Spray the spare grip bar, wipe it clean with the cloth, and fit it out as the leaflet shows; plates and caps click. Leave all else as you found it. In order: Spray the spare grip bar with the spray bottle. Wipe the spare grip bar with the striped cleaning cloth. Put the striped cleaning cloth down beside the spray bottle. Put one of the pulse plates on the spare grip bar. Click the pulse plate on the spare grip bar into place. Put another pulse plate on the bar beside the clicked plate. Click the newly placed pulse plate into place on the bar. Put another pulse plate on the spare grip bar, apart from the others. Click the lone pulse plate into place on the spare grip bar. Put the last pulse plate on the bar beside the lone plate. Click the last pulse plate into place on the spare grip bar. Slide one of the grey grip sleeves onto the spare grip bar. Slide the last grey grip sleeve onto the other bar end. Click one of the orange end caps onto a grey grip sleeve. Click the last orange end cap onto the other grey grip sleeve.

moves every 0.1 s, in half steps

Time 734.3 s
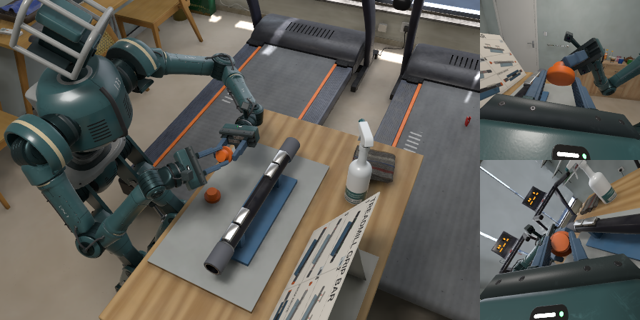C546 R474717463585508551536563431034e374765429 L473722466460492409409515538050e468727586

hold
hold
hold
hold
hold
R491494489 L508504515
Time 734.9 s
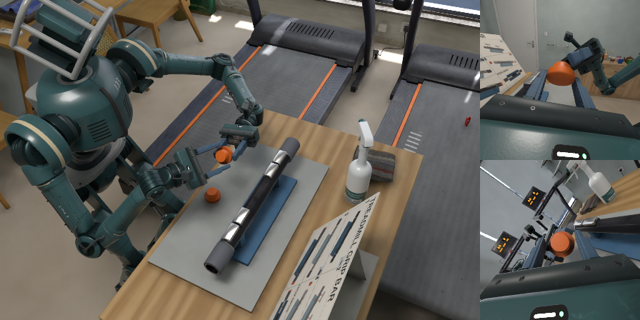C546 R474717463585508551536563431056e374765429 L473722466460492409409515539050e468727586

R472484469498500500500e488496481 L521510544504498496500
R458484448489496505500 L537518574507498489500
R450492435471492511500 L547522597512498483500
R451506425461490514500 L557526610516496478500
R455518421457490515500 L559526614515496474500
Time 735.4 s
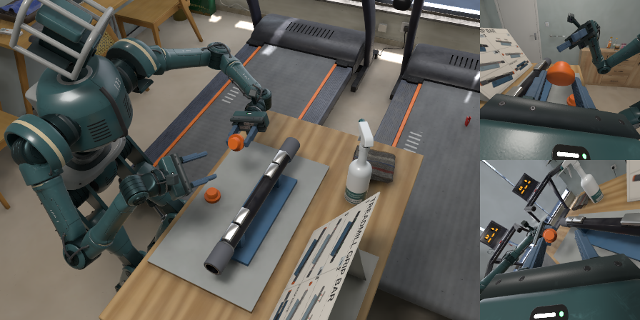C546 R465714452583519553536555424056e369759415 L482726483462501408410520538050e463721600

R458526418455488515500 L563528612515496474500e477464549
R462530416456488517500 L573528606515496476500e482468536
R462532418456488517500 L584530597517496476500e496476515
R462534418456490517500 L596536582517496474500
R462534416456490517500e473458461 L610544562515496474500
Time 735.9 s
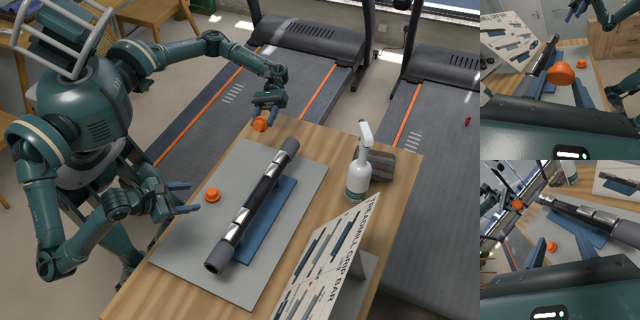C546 R453722429572553545539524411056e361746398 L503734512469524408415537538050e460714607

R464534416456488517500e474462467 L618550543515496474500
R469530425461490514500e479466474 L618552525515496476500
R475524442469492512500 L611550505516494478500
R484516464481494506500 L583542484512496481500
R494508483490498503500 L538526463509496487500
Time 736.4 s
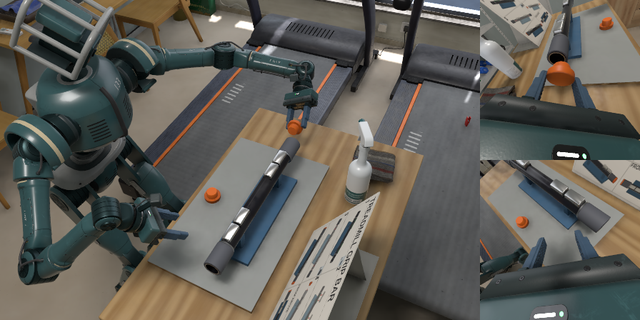C546 R446729412562572532545501411056e355738392 L531747518478541411423548541050e471716587

L505512459505498491500
L495504476
L499502492
R500500500
hold
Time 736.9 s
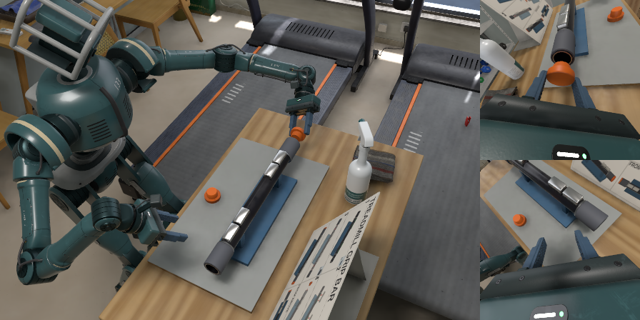C546 R446729411561573531545500411056e355738392 L532748513481543412424550542050e471717585

hold
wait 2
L492500481
L484500466498502502500
L482502464
L487500475
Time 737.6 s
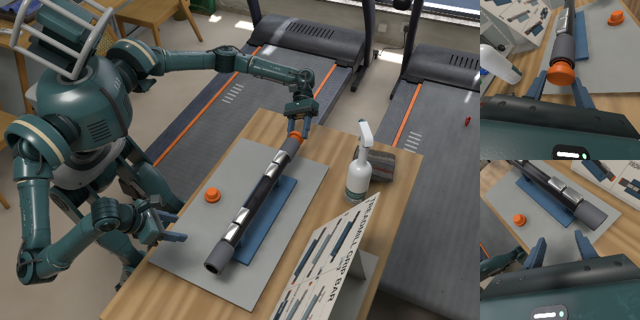C546 R446729411561573531545500411056e355738392 L529749507479543412424550542050e471718584

L492500487498500500500
hold
hold
hold
L497500494
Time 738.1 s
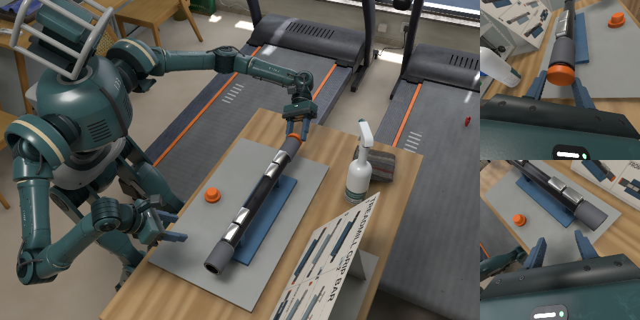C546 R446729411561573531545500411056e355738392 L528749506479542412424550541050e471718585

L495498489
L492500485
L492500485
L490500479500502500500
L485500476
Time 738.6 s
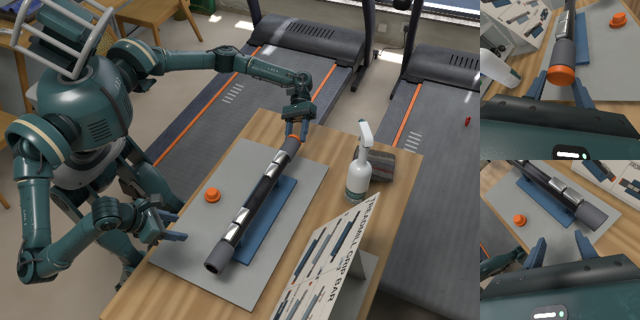C546 R446729412561573531545500411056e355738392 L527748504480543412424550541050e471718585

L485500476
hold
hold
L492502485
L495502493
L500502498
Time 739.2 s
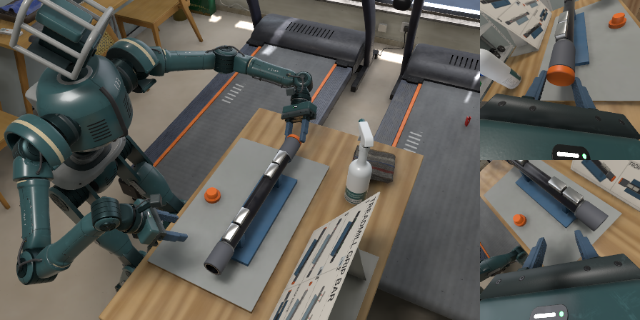C546 R446729411561573531545500411056e355738392 L527748504479542412424550542050e471718585

L502502504
L502502504
hold
hold
L502502504500500500522
hold
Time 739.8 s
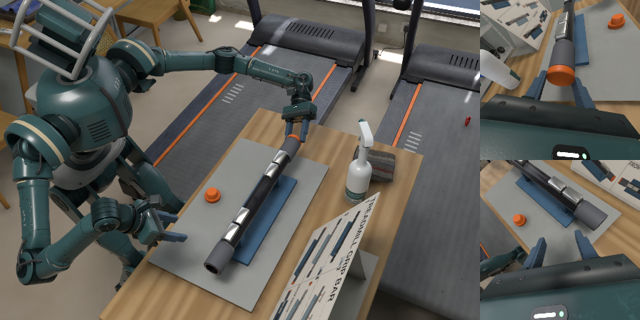C546 R446729411561573531545500411056e355738392 L527748504479542412424550542055e471718584

hold
hold
L500498500
hold
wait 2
L509490529502500502500
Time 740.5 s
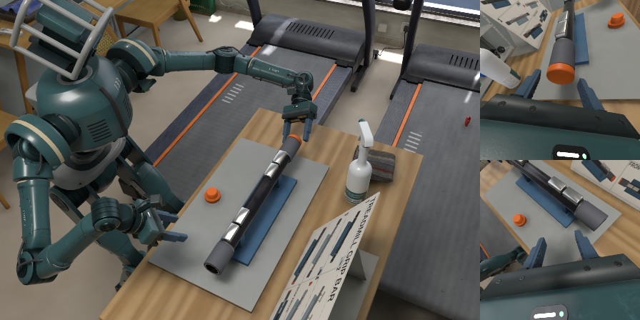C546 R446729411561573531545500411056e355738392 L528748505479542412424550542072e471718584

L512476555506498503500
L487454544511492507500
L448442506516488512500
L416452469518486514500e470462574
L401472447518486516486e474468555
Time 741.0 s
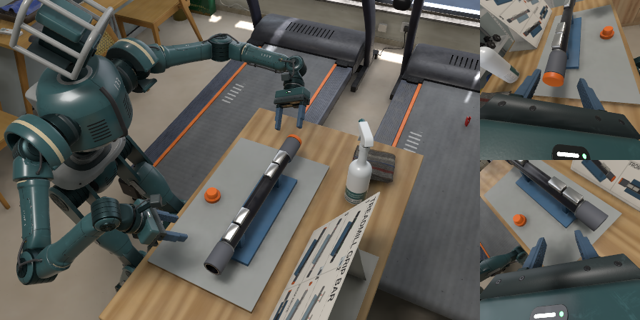C546 R446729411561573531545500411056e355738392 L522739511481548414419541541072e467711597

L394488436518486516500e484474534
L394494434518486516500
L392498436518488516500
L392502436518488518500
L392506436518486518500
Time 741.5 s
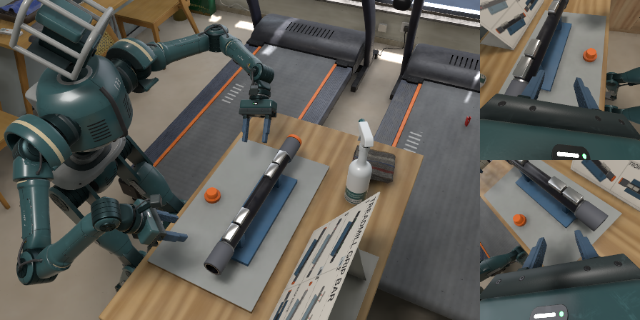C546 R446729411561573531545500411056e355738392 L492737493484561422409521535058e465706602

L392510436520486516500
L394514438520486516500
L398520439518486516500e530482444
L418526451514488515500
L440526465511492511500
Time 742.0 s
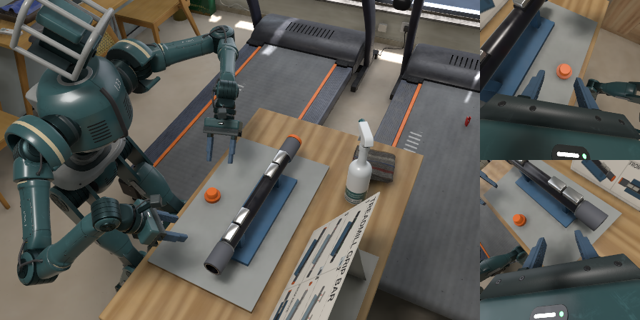C546 R446729411561573531545500411056e355738392 L466741477484571431403503526058e471702591

L468516484
L489506495502498502500
hold
hold
hold
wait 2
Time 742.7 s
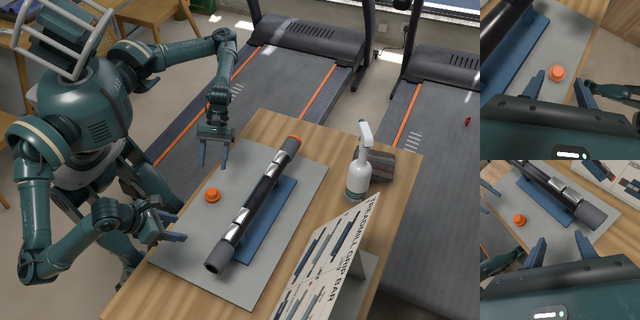C546 R446729411561573531545500411056e355738392 L462743475484573433403500523058e472702588

L498528482
L494556464
L490578451
L490578451
L492560465
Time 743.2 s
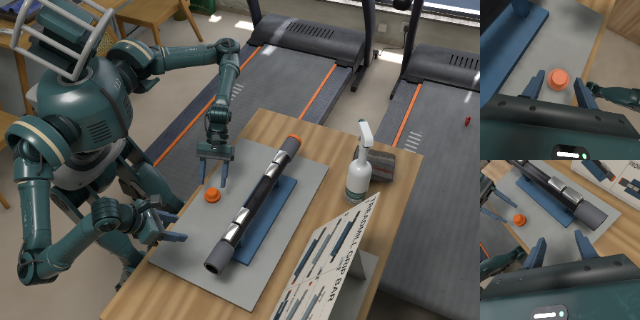C546 R446729411561573531545500411056e355738392 L460757467484573433403500524058e475709578

L496532482498500500500
L497512494
hold
hold
L500500500500500500462
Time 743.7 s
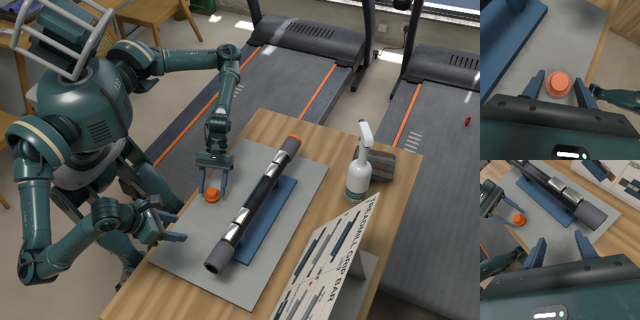C546 R446729411561573531545500411056e355738392 L460761464484572433403500524058e475711576

hold
hold
hold
hold
hold
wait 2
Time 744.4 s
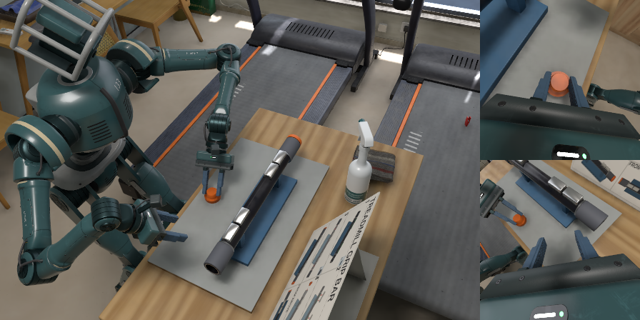C546 R446729411561573531545500411056e355738392 L460761464484572433403500524034e475711576

R501496510504492485516 L500464498498498502500e501482506
R504492522508486469500 L501430494491496507500e501470508
R504490532511480454500 L500410480476494517500e498484516
R506488536512476446500 L498414468463490528500
R508484537514474444500 L501416458454486534500
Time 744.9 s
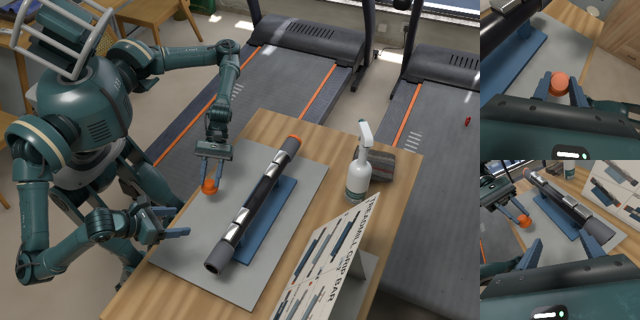C546 R447727417575550544555491417072e348747398 L460745460479559422402492520034e475709579

R508484537514472444500e495568563 L503420453452484534500
R510484535513472442500 L502424447452486534500
R512484535513474442500 L504428443452486534500
R514484533512476446500 L506432443454486534500
R514484531510476450500 L506436447455486531500
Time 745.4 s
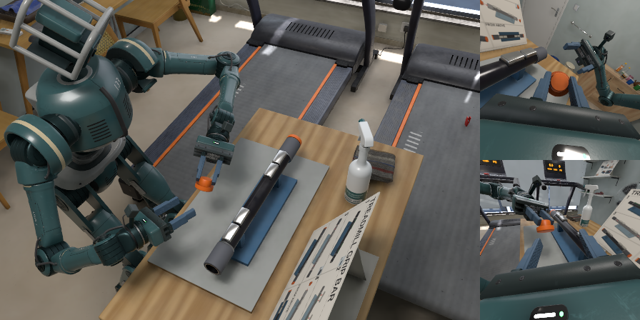C546 R449723426575504566564469429072e351763414 L460726446480514403406469515034e473721575

R517486528508482461500 L505450457465488526500
R519488528505488475500 L505466469474492519500
R512492519503494488500 L502480486485496510500
R505498507 L502494496494498503500
hold
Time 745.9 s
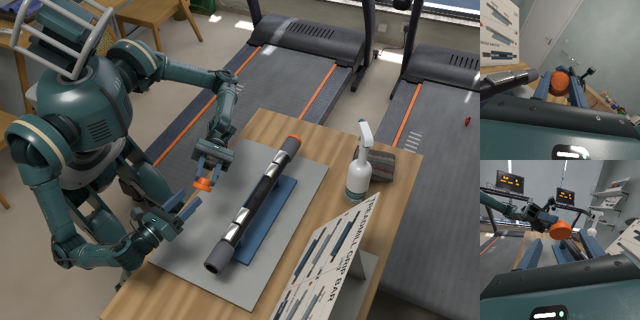C546 R453720431567485573563459434072e358766421 L461718440485492401410459517034e470732569

hold
hold
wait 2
R520502518498502502500
R538504532
R538502534 L500500500
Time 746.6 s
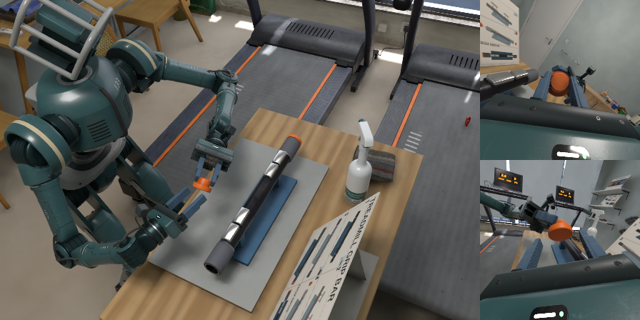C546 R456721434568487572563459434072e360766422 L461718440486492401410459516034e470732569

R525500521498500500500
R509498511
hold
R500500500
R500500498500502500468
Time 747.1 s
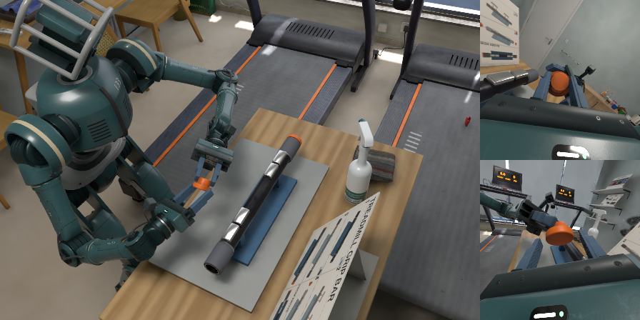C546 R460721437568488572563459434072e363766423 L461718440486492401410459516034e470732569

hold
R500500500
hold
hold
hold
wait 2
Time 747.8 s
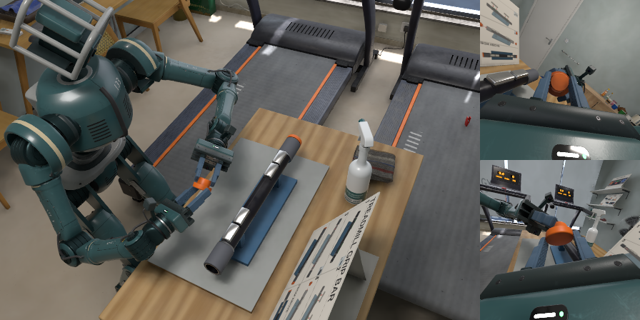C546 R460721437569488572562458433049e362766423 L461718439486492401410459516034e470731569

L500500500500500500522
hold
hold
hold
hold
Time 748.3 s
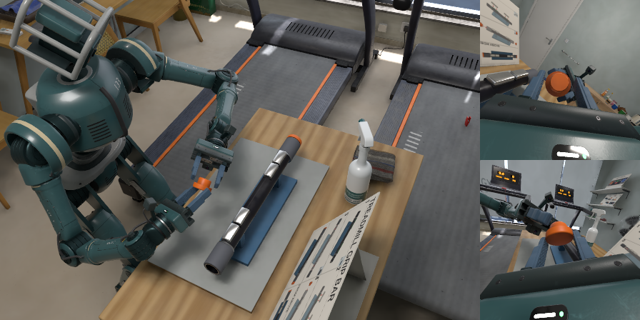C546 R460721437569488572562459433049e362766423 L461718439486492401410459516056e470731569

hold
R492508487498500502500e498502500 L504494518502500500500
R482524466496500502500 L516484549506500497500
R469536437491500505500 L531482579515498492500
R456536412481498510500 L543488596529498487500
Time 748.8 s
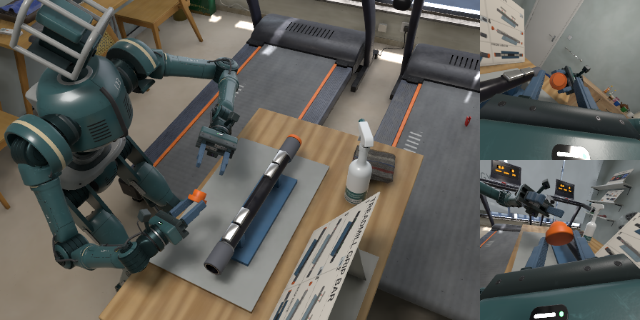C546 R455726428569493572563457435049e359766421 L466715451487500401409461512056e471726578

R448532395476498515500 L550494601538496482500
R449528387474500515500 L554500603542496481500
R460530384472500515500 L558506604542496481500
R480534381472500515500 L558508606542498481500
R507542382472500515500 L560508606544498479500
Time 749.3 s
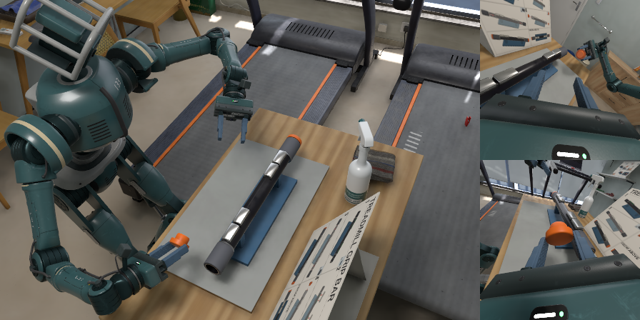C546 R445734398567520571570452447049e353754404 L480716478493538408403476498056e466708600

R529548386472500515500 L562508606544498479500
R547550398472500515500 L565508607544496479500
R559552417474500515500 L565510607542496479500
R559542455479502512500 L558508598538496482500
R548524500485502508500 L547506579533498486500
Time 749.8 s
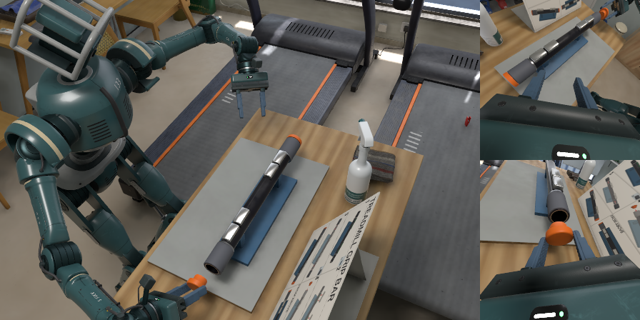C546 R458745379564541565576450457049e370736395 L496718505505568427401496489056e460701609

R531510523 L530502551523498491500
R514504519496500500500 L513502523
hold
hold
L500500500
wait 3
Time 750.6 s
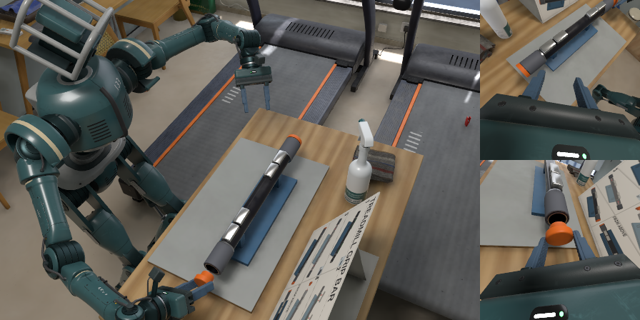C546 R461746382563543564576450459049e371737396 L499718510507573432401500489056e459700610

R508498515
R516498530502500500500e508516513
R518500532
R513500523
R505500511
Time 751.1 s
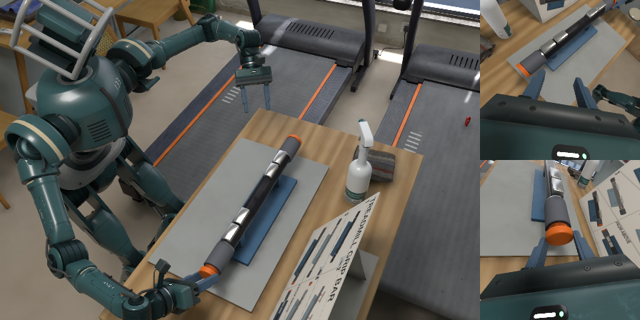C546 R464746387563543564576450458049e372740398 L499718510507573432401500489056e459700610

hold
hold
R502498504500498500500
R505498509
R508498515
